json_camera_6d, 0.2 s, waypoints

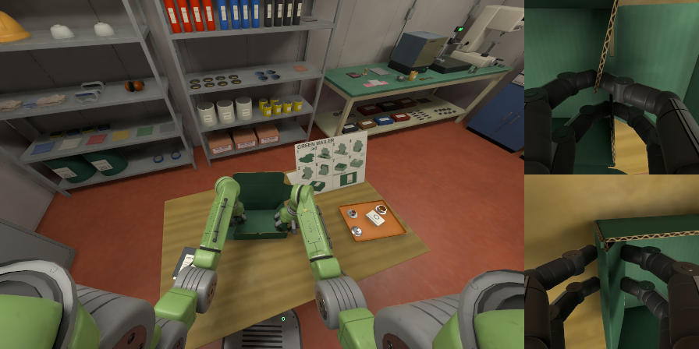R 100 237 807, -17 64 74, -98 -9 -15, 19, tips 18 -20 144, 18 15 143, -18 15 142, -18 -19 144. L -125 212 825, 0 64 77, -100 1 -1, 0, tips 18 -6 138, 18 -19 143, -18 -5 145, -18 6 145. Base. Camera 815, 0 -66 -76
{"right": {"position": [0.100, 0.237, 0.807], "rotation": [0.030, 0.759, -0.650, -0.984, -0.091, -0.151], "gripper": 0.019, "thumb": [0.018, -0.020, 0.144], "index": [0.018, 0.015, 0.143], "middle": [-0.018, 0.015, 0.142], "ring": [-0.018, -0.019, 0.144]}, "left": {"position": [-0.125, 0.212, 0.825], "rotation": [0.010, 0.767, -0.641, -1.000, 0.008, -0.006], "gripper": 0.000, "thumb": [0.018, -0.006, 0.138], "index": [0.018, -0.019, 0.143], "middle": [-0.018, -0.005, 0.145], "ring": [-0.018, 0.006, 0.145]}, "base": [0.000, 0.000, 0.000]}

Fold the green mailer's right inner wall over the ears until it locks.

{"right": {"position": [0.104, 0.246, 0.816], "rotation": [0.031, 0.755, -0.655, -0.985, -0.090, -0.150], "gripper": 0.004, "thumb": [0.018, -0.019, 0.144], "index": [0.018, 0.012, 0.142], "middle": [-0.018, 0.012, 0.142], "ring": [-0.018, -0.015, 0.143]}, "left": {"position": [-0.124, 0.219, 0.829], "rotation": [0.017, 0.751, -0.660, -1.000, 0.012, -0.011], "gripper": 0.000, "thumb": [0.018, -0.025, 0.123], "index": [0.018, 0.002, 0.134], "middle": [-0.018, 0.039, 0.108], "ring": [-0.018, -0.038, 0.109]}, "base": [0.000, 0.000, 0.000]}
